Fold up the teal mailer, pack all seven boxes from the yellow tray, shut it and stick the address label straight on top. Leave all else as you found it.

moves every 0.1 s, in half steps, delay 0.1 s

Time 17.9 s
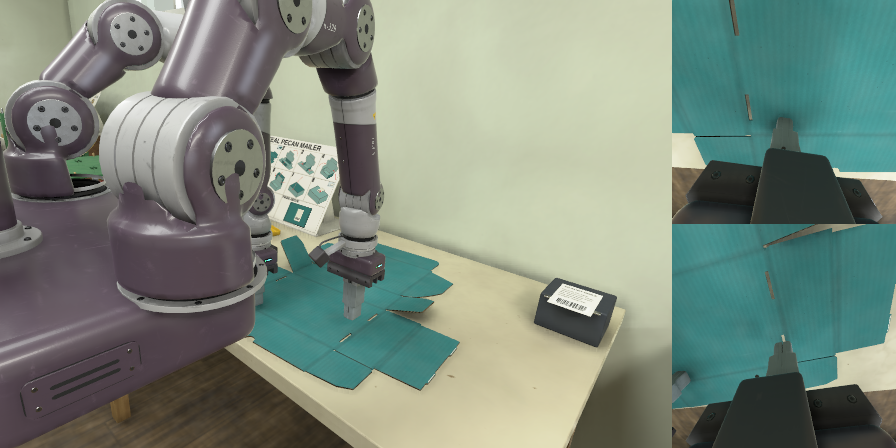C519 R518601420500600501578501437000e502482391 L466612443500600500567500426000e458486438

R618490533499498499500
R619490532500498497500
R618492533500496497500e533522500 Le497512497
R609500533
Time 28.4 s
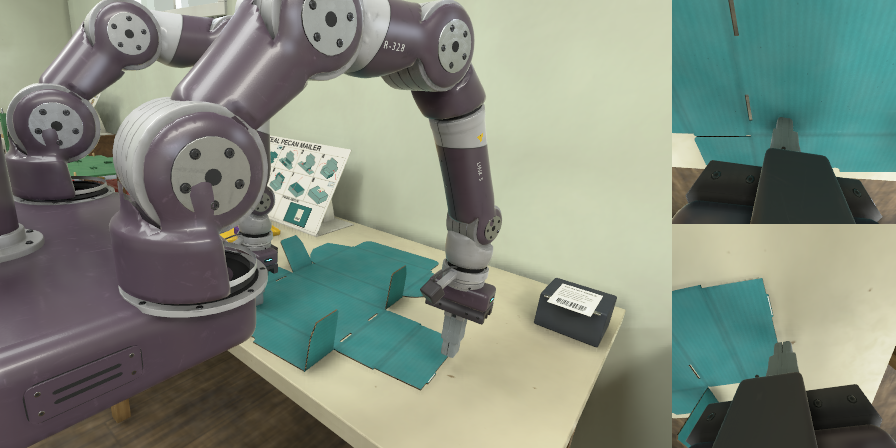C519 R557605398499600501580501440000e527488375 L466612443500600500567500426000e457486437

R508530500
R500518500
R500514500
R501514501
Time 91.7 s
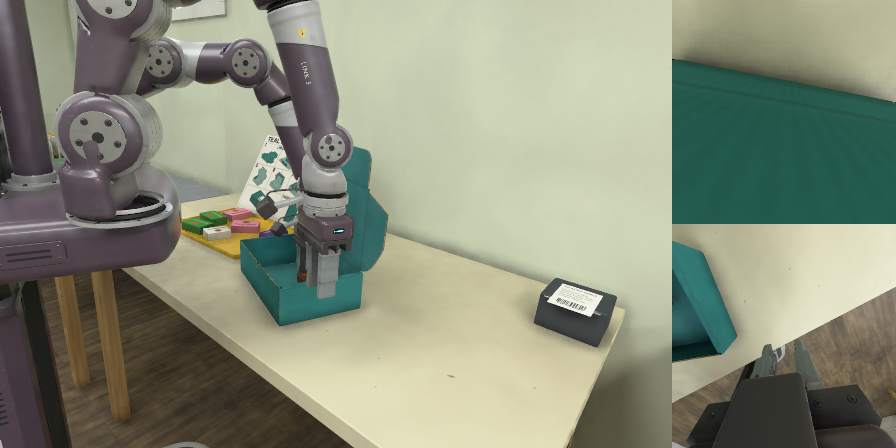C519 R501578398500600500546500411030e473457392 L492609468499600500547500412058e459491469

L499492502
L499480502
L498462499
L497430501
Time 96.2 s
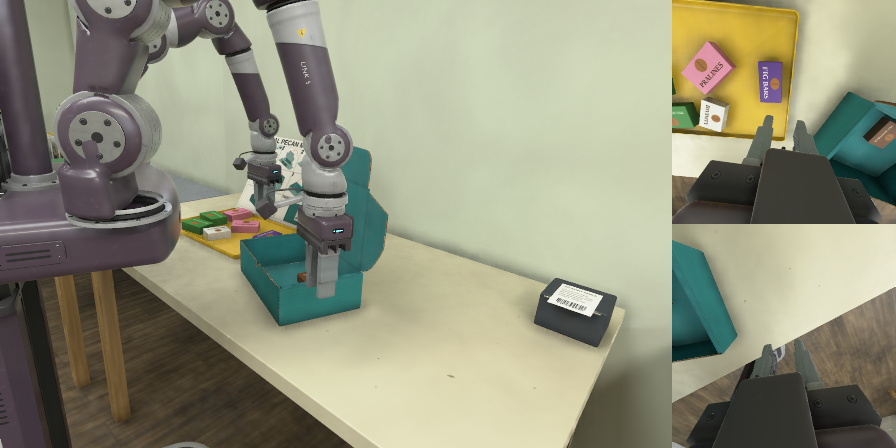C519 R501578398500600500546500411030e473457392 L458584519500600501569501427016e431465500

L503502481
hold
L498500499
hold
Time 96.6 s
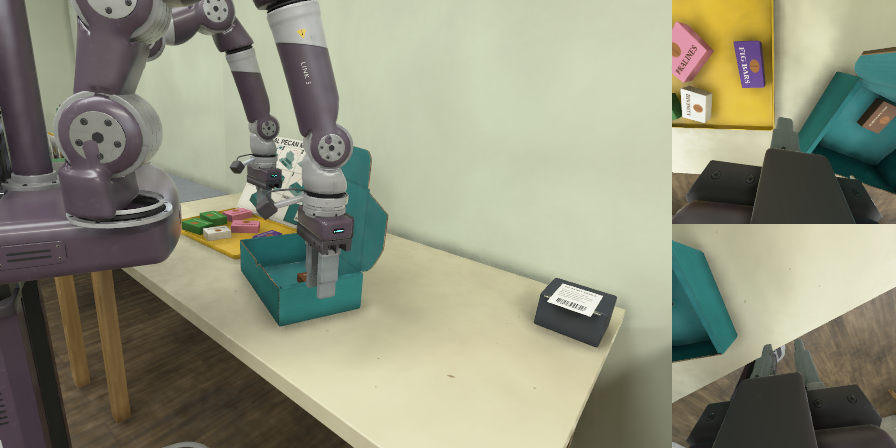C519 R501578399500600500546500411030e473457392 L460584511500600500566500425000e433464495

L499500511500498500527
L500508556500486500500
L501514602500476500539
L502516623500470500500
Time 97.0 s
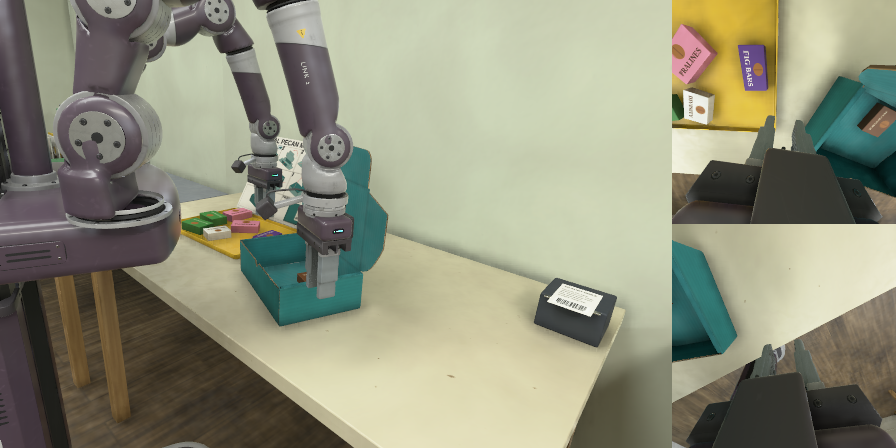C519 R501578398500600500546500411030e473457392 L460585515500600500569500428027e433465498

L500514613500472500500
L499508567503484499500
L499502524
hold
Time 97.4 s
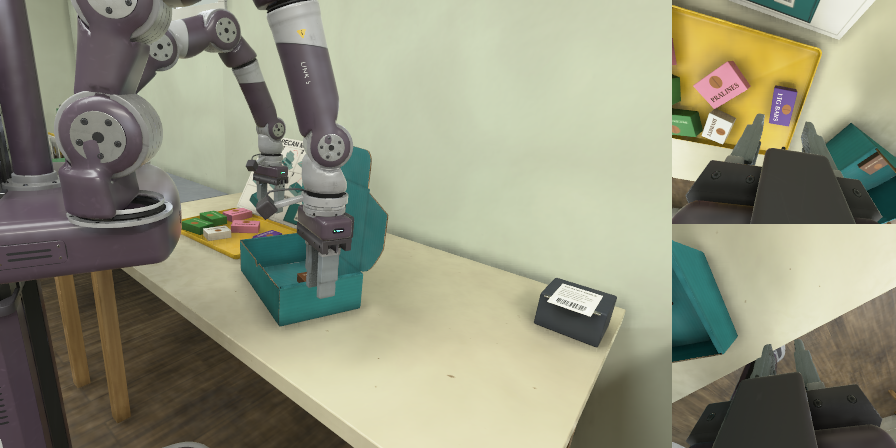C519 R501578399500600500546500411030e473457392 L460588537500600499581499441055e432472511

hold
L495528493500500500500
L491556486
L490568484500502500500
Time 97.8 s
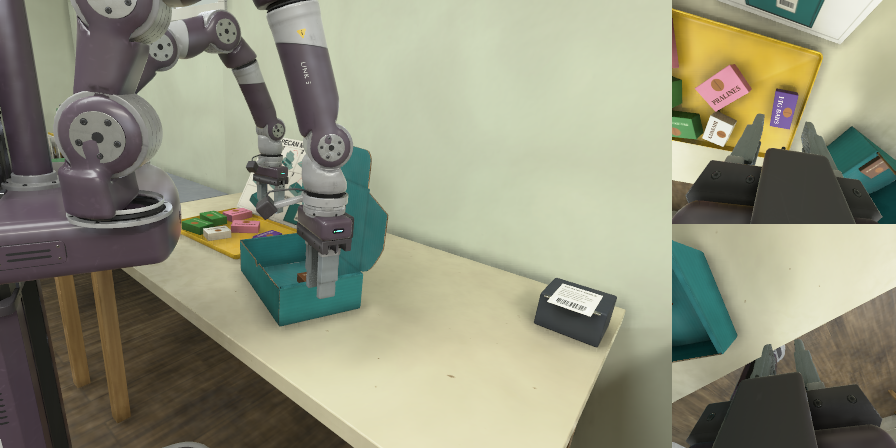C519 R501578398500600500546500411030e473457392 L460590537500600500581500441055e432474511

L489564486
L493558492
L497550496
L498534499
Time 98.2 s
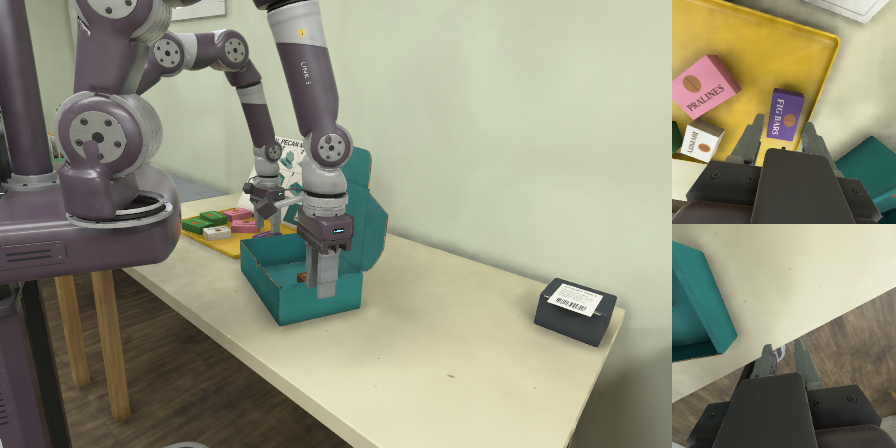C519 R501578398500600500546500411030e473457392 L458604534500600500581500441055e436483514

L498518499
L498506499
L500502500500500500460
L500498500500500500460
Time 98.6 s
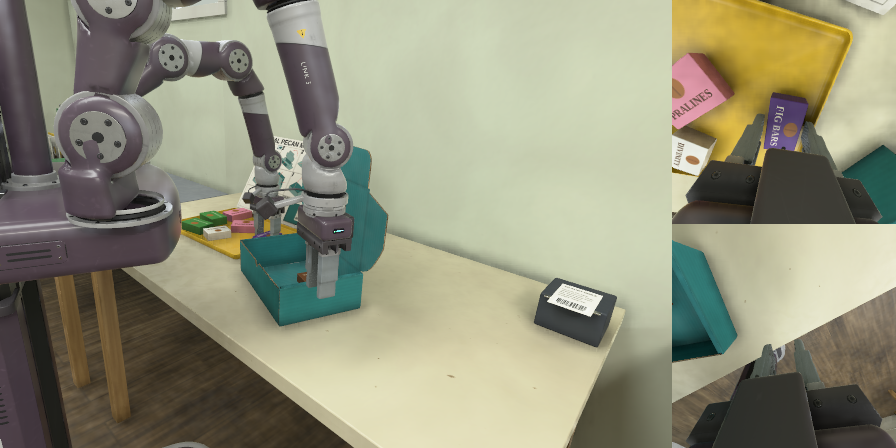C519 R501578398500600500546500411030e473457392 L458609534500600500581500441055e438488516

L501498498500500500460
L501498498501500498490
L501496498501500498490
L498486499500500500490
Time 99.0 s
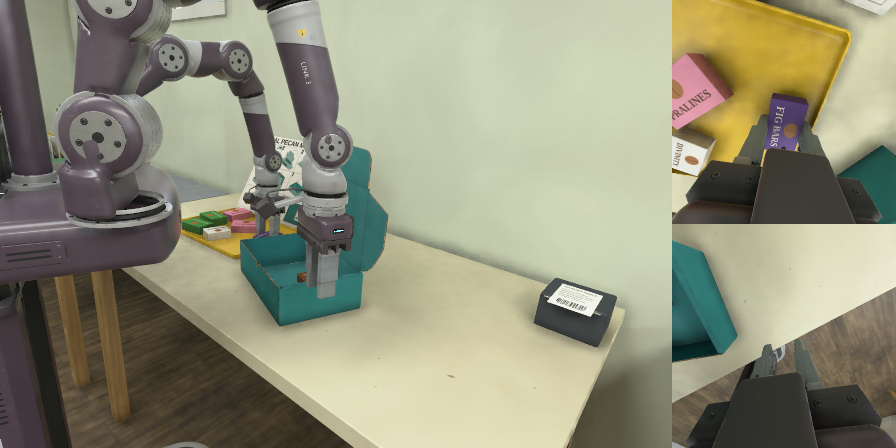C519 R501578398500600500546500411030e473457392 L458609534500600500580500441044e438488515

L498470499
L499432497
L499398488500502500500
L495396461499508502500
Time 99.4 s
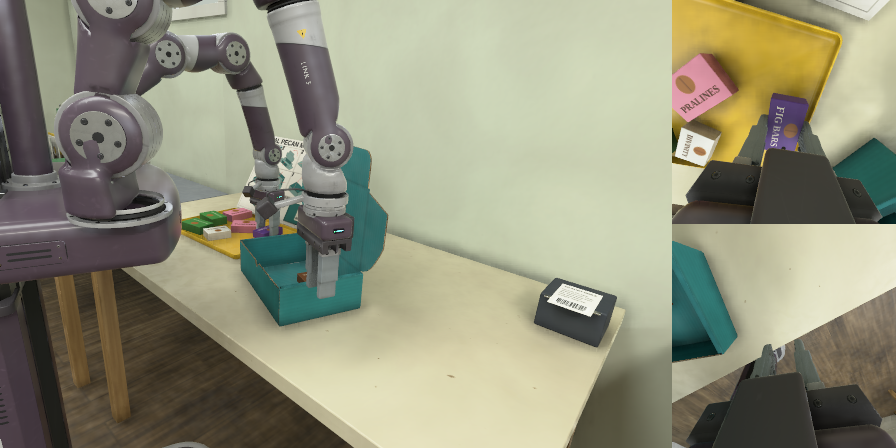C519 R501578399500600500546500411030e473457392 L458602534500600500580500441044e436481513

L496416430499514502500
L507452400499518502500
L518482379497522501500
L530496372497522501500
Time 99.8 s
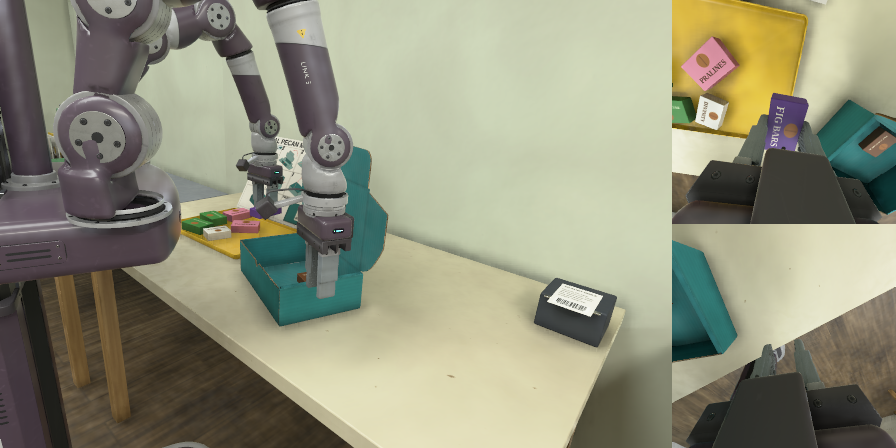C519 R501578398500600500546500411030e473457392 L459584521500600501575501434044e432466501

L541498373498522499500
L549500375498520499500
L555500376496518500500
L562500379496516500500
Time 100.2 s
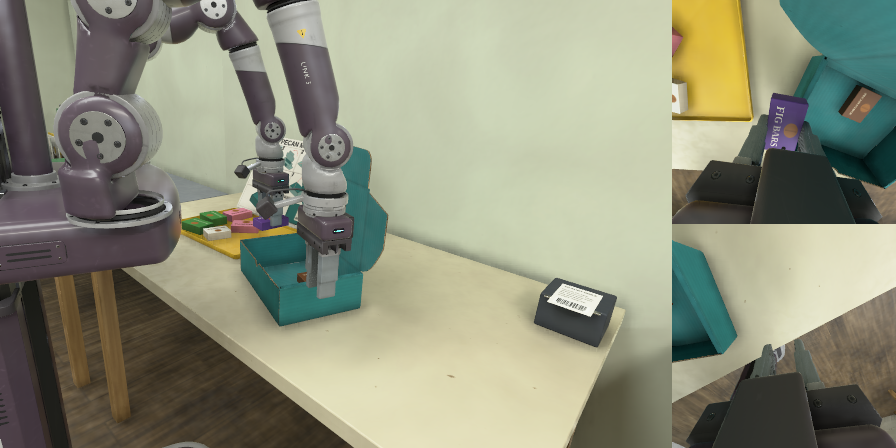C519 R501578398500600500546500411030e473457392 L467584494500600502564501423044e437464484

L567498384498516499500
L570498386498516499500
L572500386496514498500
L576500388496514498500
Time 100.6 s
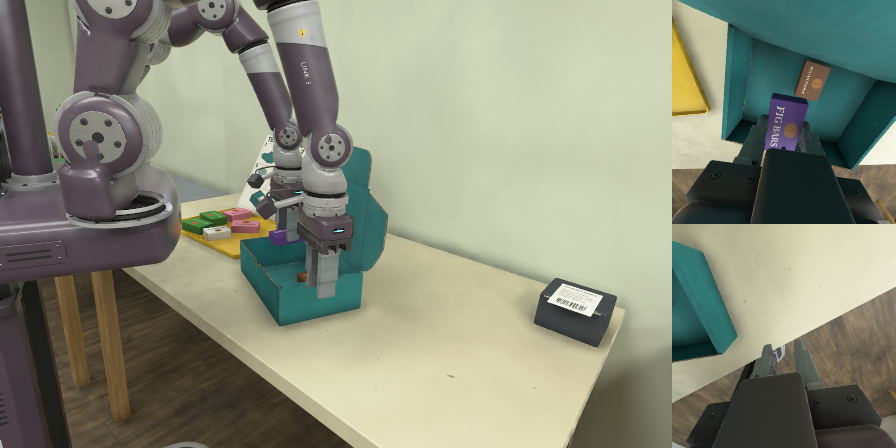C519 R501578398500600500546500411030e473457392 L481584469499600501554502416044e444467469

L574498396498512499500
L546498434498508499500
L516500474
hold
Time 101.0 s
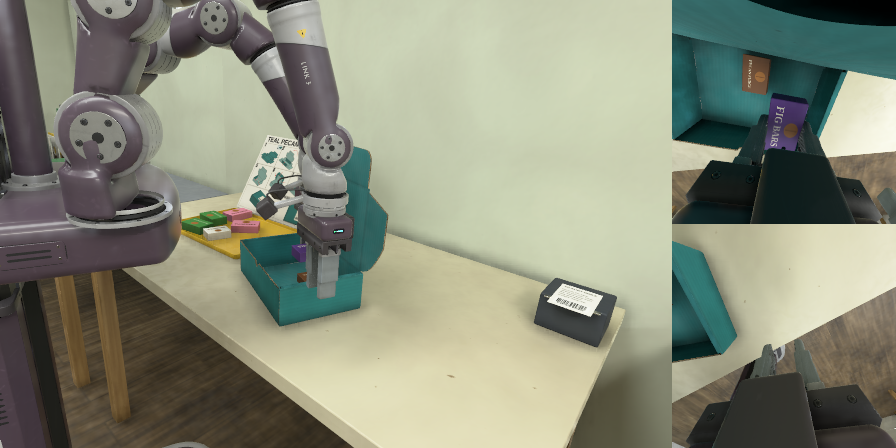C519 R501578398500600500546500411030e473457392 L495584449499600501547501412044e450474458

hold
L498540499
L498580499
L498596499
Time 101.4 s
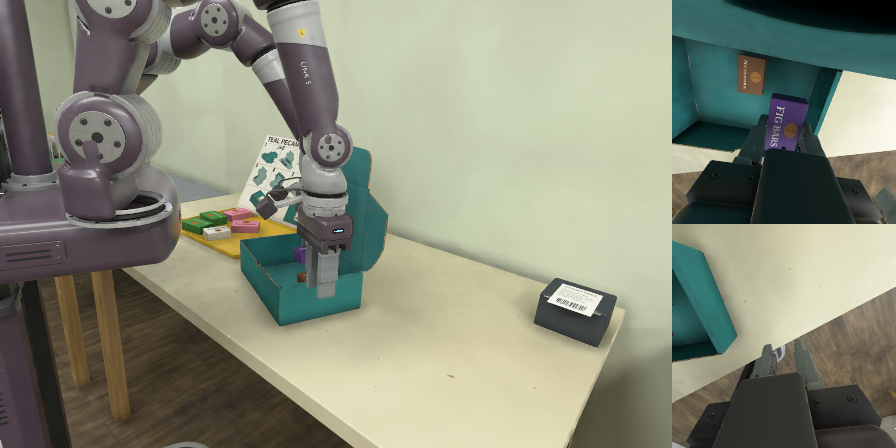C519 R501578398500600500546500411030e473457392 L495587449499600500547500412044e451476457

L500590500
L498570499
L498546499
L498526499
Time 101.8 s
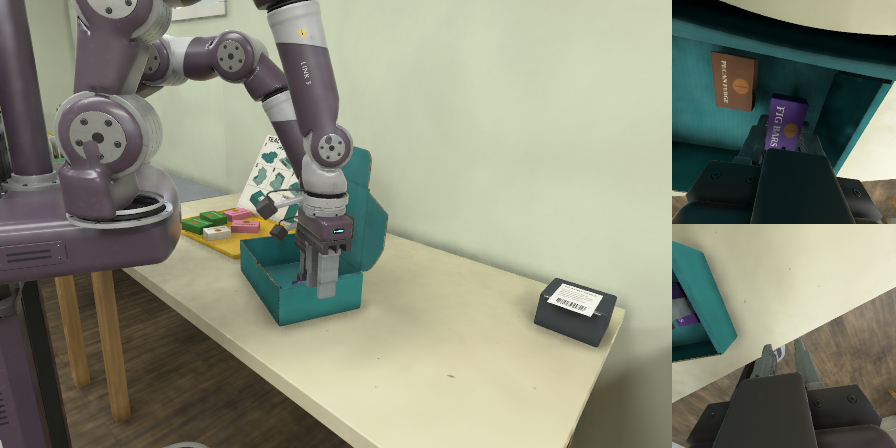C519 R501578398500600500546500411030e473457392 L495605449499600500547501412044e458490456

L498514499499500497515
L497504501501500498509
L497498501500500500500
hold
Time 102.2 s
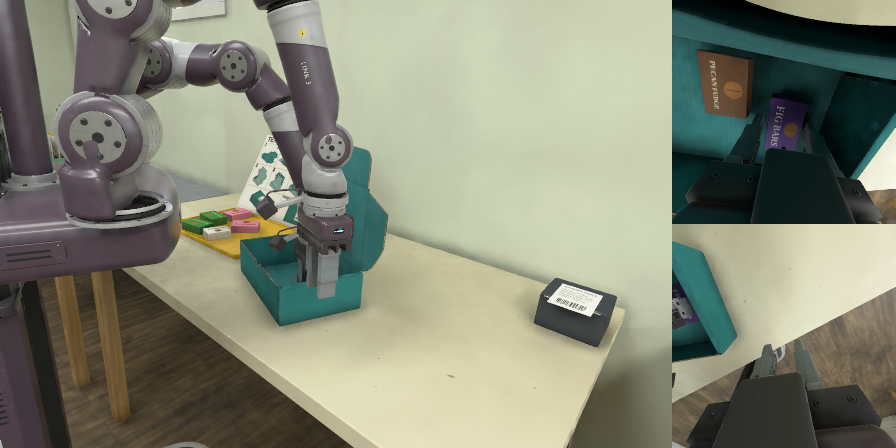C519 R501578398500600500546500411030e473457392 L495609449500600500547500412053e459493456

L500498500
L500496500
L500490500
L497476501
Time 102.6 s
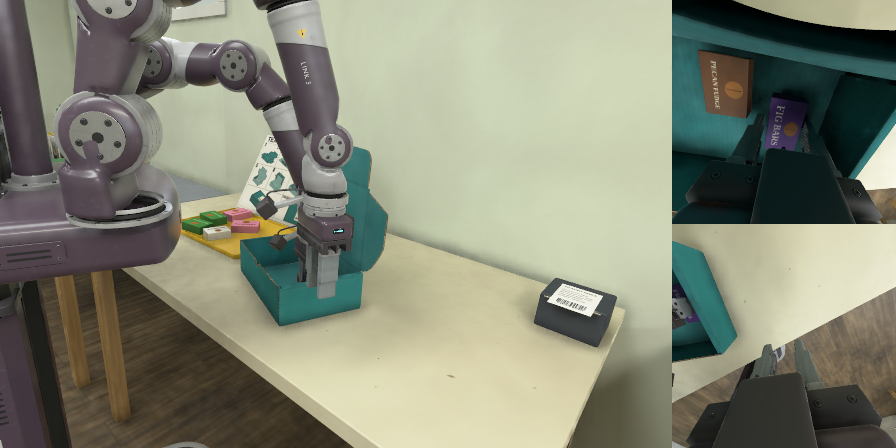C519 R501578398500600500546500411030e473457392 L495609449500600500547500412053e459493456

L497458501
L497424501
L491398509
L466420536
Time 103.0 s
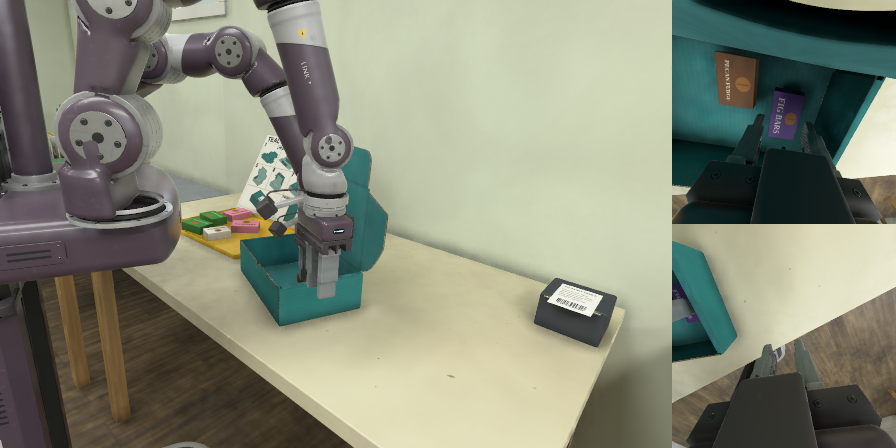C519 R501578398500600500546500411030e473457392 L495599449500600500547500412053e456485456

L439458570500498500500
L420486594
L410496604501496503500
L406500607
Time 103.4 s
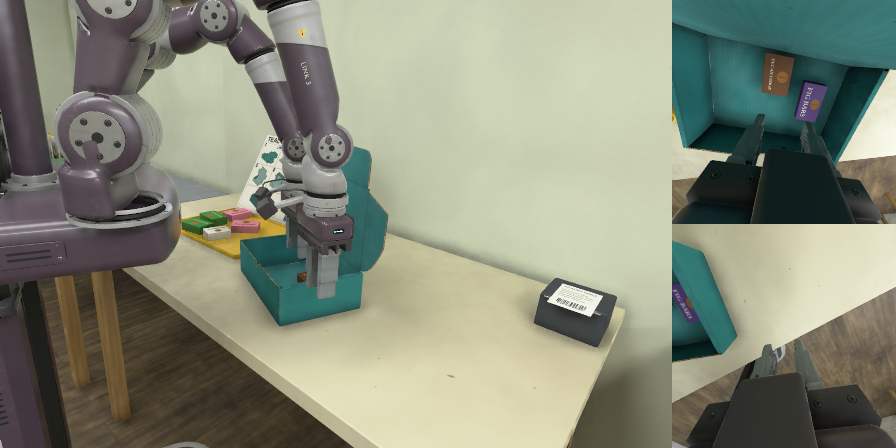C519 R501578398500600500546501411030e473457392 L484588462501600499548499412053e447471465

L406502607
L405502606502496501500
L405500606
L405500606501496503500
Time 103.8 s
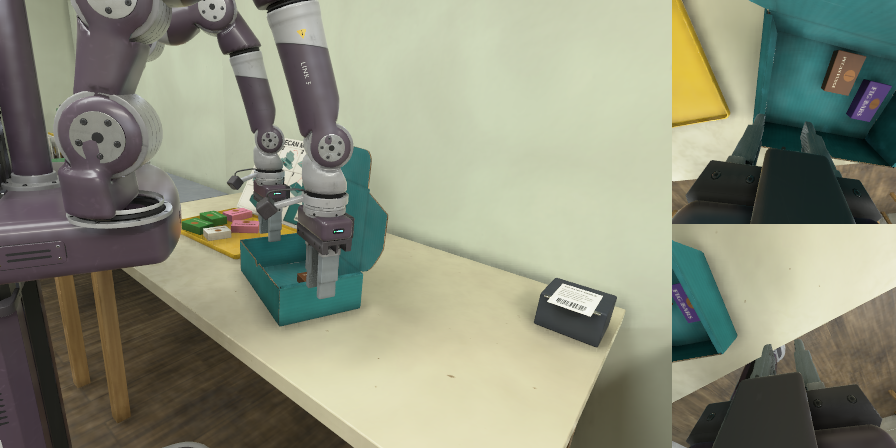C519 R501578398500600500546501411030e473457392 L465588484501600499550499413053e439466480

L406502609
L406502609504496502500
L406500607504496502500
L405500606
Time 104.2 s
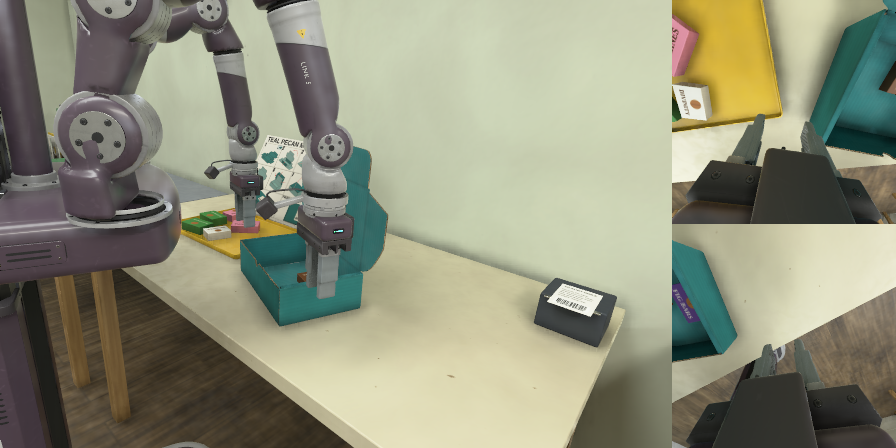C519 R501578398500600500546500411030e473457392 L446588507501600499552499414053e428464496

L404500608503498504515
L404500608503496504500
L410500600
L443500563
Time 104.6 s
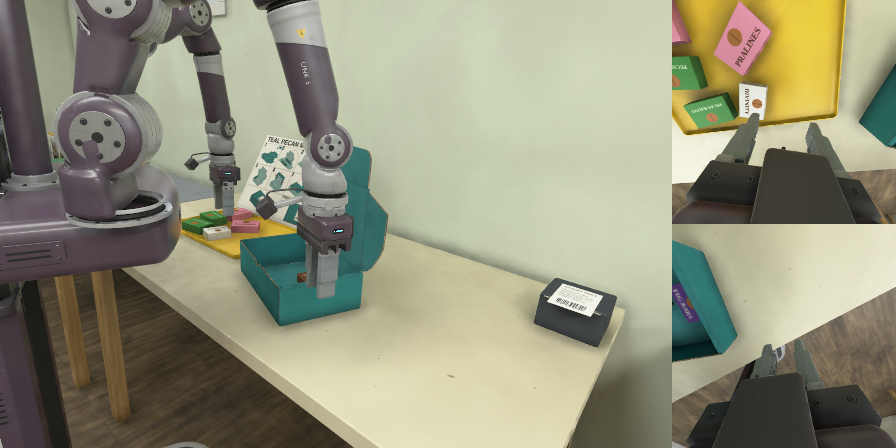C519 R501578398500600500546500411030e473457392 L426588530501600499553499416068e414464511

L476500524
hold
hold
L503556504500498500494
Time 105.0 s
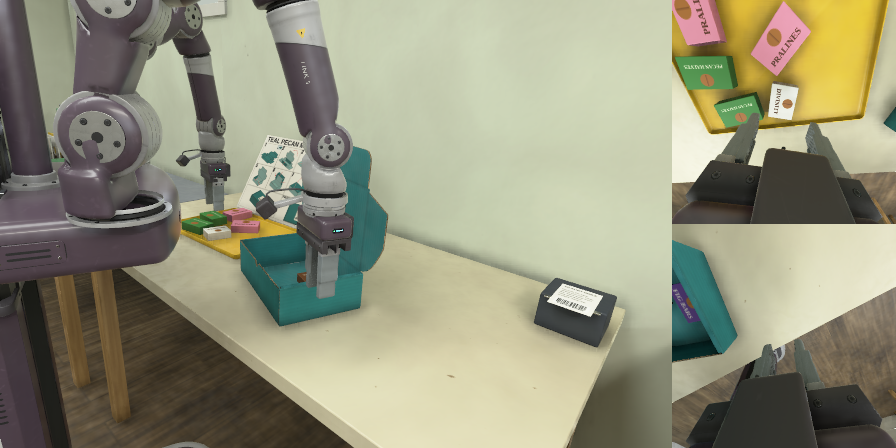C519 R501578398500600500546500411030e473457392 L419588538500600500554500416068e409465516

L503608506500496500500
L502602505
L502566501
L499534497
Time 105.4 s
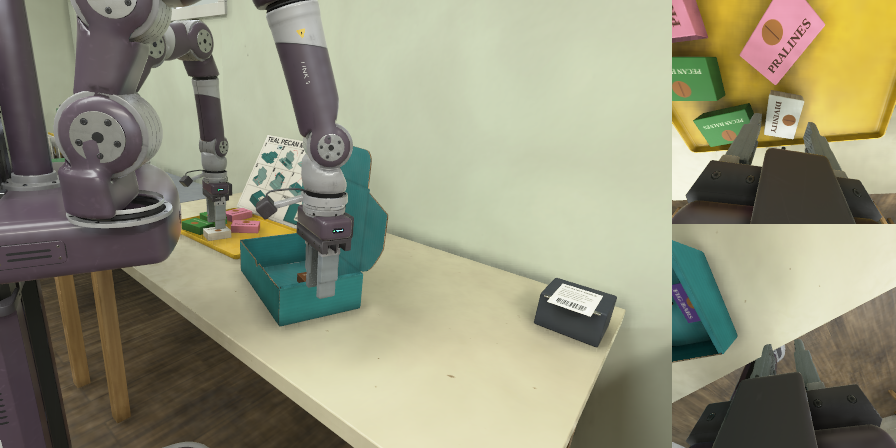C519 R501578399500600500546500411030e473457392 L420604539500600499555499417062e413479524

L499518497
hold
L500502500501500498460
L497500501501500498460
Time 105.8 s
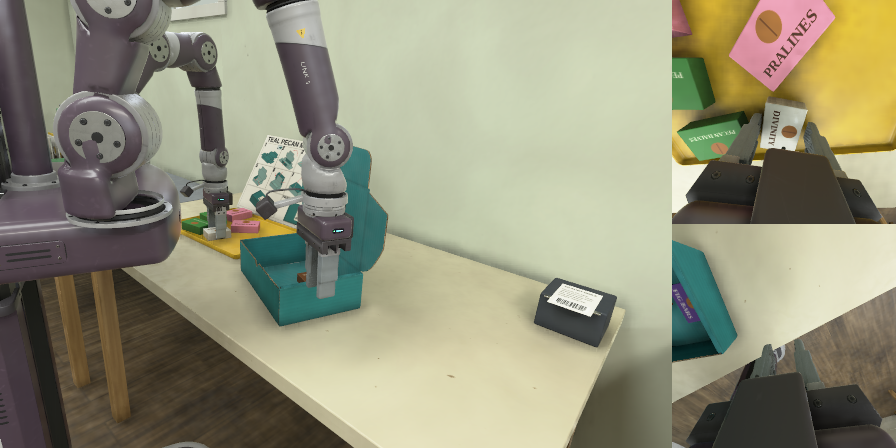C519 R501578398500600500546500411030e473457392 L420609539500600500555500417062e414483526

L497500501500500500460
L497498501500500500490
L499496502500500500490
L498488499500500500490
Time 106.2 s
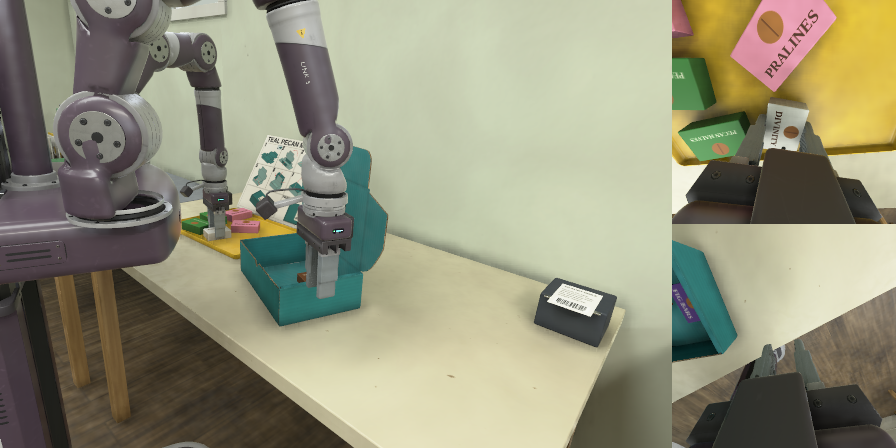C519 R501578398500600500546500411030e473457392 L420609539500600500555500417048e413483526

L498472499
L501434498
L507402490
L526402464
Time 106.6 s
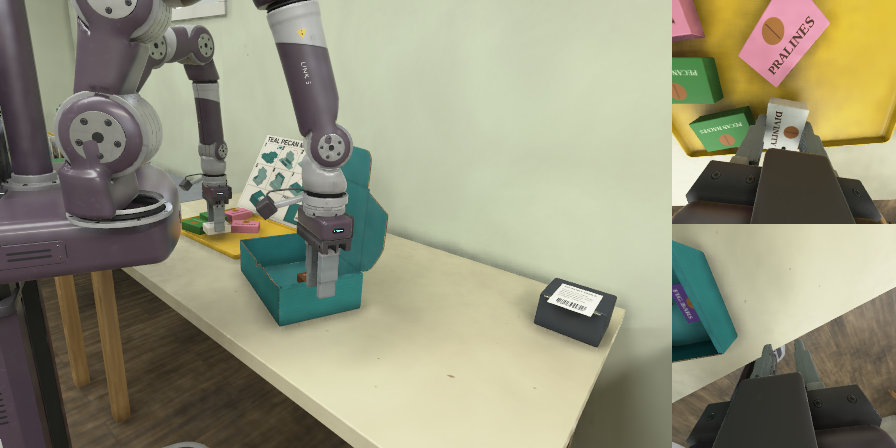C519 R501578399500600500546500411030e473457392 L420602539500600500555500417048e412477523

L547422434499502502500
L566452412497504501500
L577476398498504499500
L581492391498504499500
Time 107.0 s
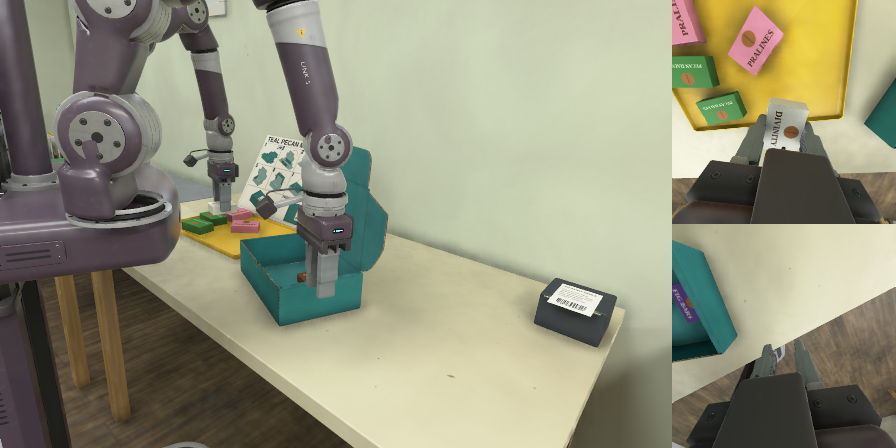C519 R501578398500600500546500411030e473457392 L429585527500600501554501416048e415462508

L583498387496506498500
L583498388
L583498388496504498500
L583498388496504498500
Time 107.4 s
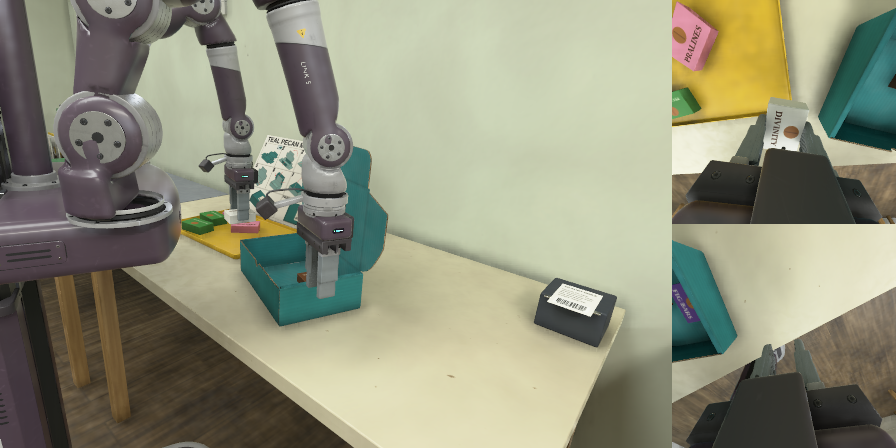C519 R501578398500600500546500411030e473457392 L446584504499600501552501414048e427461492

L583500388496504498500
L583500388496504498500
L585498388497504496500
L585498388497504496500
